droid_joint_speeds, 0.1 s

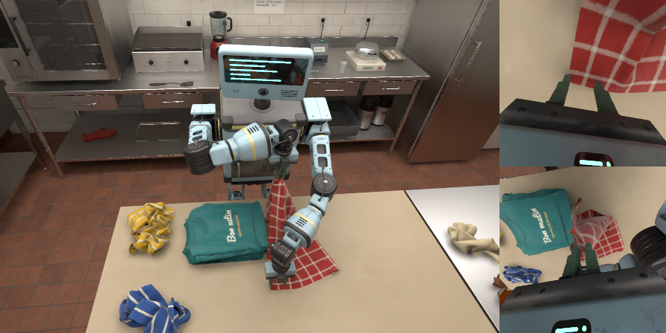R joints 120 5 -77 107 109 -98 100, 297 48 1178, 1 1 -100, -9 100 1, 12. L joints 88 -1 -95 44 -99 75 -133, 572 20 851, 1 0 -100, -1 100 0, 45. Torso joints 490. Base. Camera 1153 -186 2004, -74 10 -67, 10 99 3

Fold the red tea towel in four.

[0.00, 0.00, 0.00, 0.00, 0.00, 0.00, 0.00, 0.94, -0.01, 0.00, 0.00, 0.00, 0.00, -0.01, 0.00, 0.59, 0.000, 0.000, 0.000, 0.00]
